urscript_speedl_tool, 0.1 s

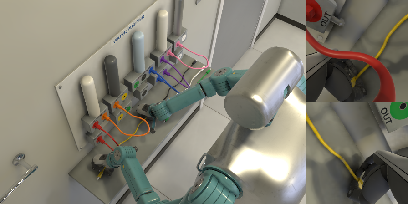R -23 1375 899, 16 96 21, -81 0 59, 5, tips 18 32 106, 18 61 108, 6 43 74. L -214 1375 617, -11 97 -23, 89 -1 -45, 5, tips 18 -32 106, 18 -62 107, 6 -43 74. Base. Camera 2273, 0 81 58, 100 0 0

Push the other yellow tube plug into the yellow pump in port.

speedl(in_tool([-0.002, -0.003, -0.003, 0.01, 0.03, 0.00]), a=5) # right
rq_move(241) # right
set_thumb([0.000, 0.000, 0.000]) # right
set_index([0.000, 0.000, 0.000]) # right
set_middle([0.000, 0.000, 0.000]) # right
speedl(in_tool([0.000, 0.000, 0.000, 0.00, 0.00, 0.00]), a=5) # left
rq_move(240) # left
set_thumb([0.000, 0.000, 0.000]) # left
set_index([0.000, 0.000, 0.000]) # left
set_middle([0.000, 0.000, 0.000]) # left
set_base([0.000, 0.000, 0.00])
